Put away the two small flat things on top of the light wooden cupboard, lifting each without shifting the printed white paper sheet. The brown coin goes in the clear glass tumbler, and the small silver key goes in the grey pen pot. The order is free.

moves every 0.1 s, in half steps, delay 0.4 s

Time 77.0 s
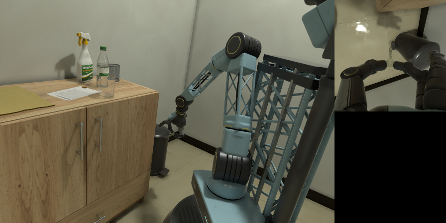C520 R532661586489595529435471570014t500480658i530606671m500517660r470606671e586511503

R499494498e500494500
R499488498e500486500
R500480500e498480501
R500474500e500474500
R500466500e500468500
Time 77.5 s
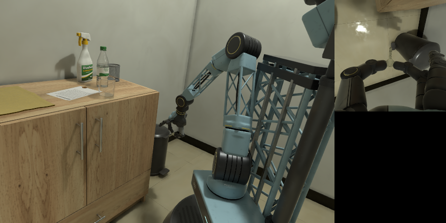C520 R531661587489595529435471570014t500480658i530606671m500517660r470606671e586511503

R500462500e500462500
R500456500e501458497
R500450500e501456494
R500450500e501456494
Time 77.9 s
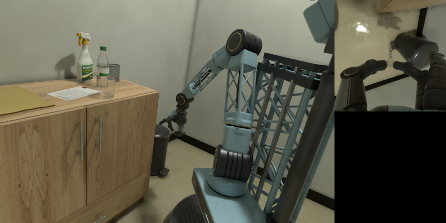C520 R531656587489595529435471570014t500480658i530606671m500517660r470606671e586505502

R500454500e502458499
R500460500e501458502
R500458500e500458500
R500458500e502458499
